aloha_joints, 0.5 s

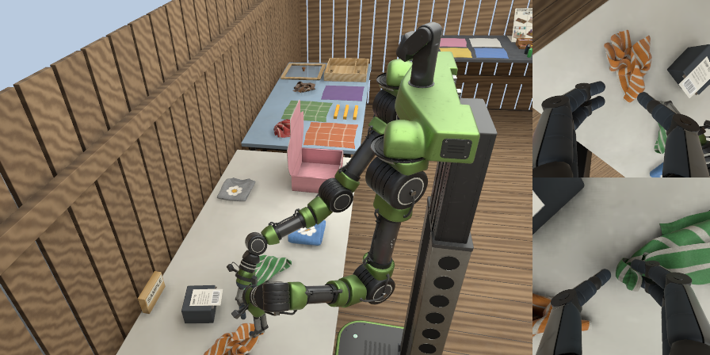R joints -36 31 47 30 -45 125, 572 177 30, 10 0 -99, -26 -96 -2, 28, tips 0 -23 146, 12 22 147, -12 22 147. L joints 38 0 116 47 -90 112, 477 402 192, 24 0 -97, 76 -62 19, 45, tips 0 31 145, 12 -30 146, -12 -30 146. Torso joints 715. Base. Camera 152 1161 1299, 24 -79 -56, -97 -24 -7
[0.664, 0.000, 2.018, 0.821, -1.579, 1.951, 0.35, 0.000, 0.031, 0.145, 0.012, -0.030, 0.146, -0.012, -0.030, 0.146, -0.633, 0.549, 0.820, 0.518, -0.788, 2.176, 0.22, 0.000, -0.023, 0.146, 0.012, 0.022, 0.147, -0.012, 0.022, 0.147, 0.715, 0.000, 0.000, 0.000]

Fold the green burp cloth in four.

[0.664, 0.000, 2.019, 0.821, -1.579, 1.951, 0.35, 0.000, 0.031, 0.145, 0.012, -0.030, 0.146, -0.012, -0.030, 0.146, -0.633, 0.520, 0.936, 0.479, -0.865, 2.233, 0.30, 0.000, -0.027, 0.146, 0.012, 0.027, 0.147, -0.012, 0.026, 0.147, 0.715, 0.000, 0.000, 0.000]
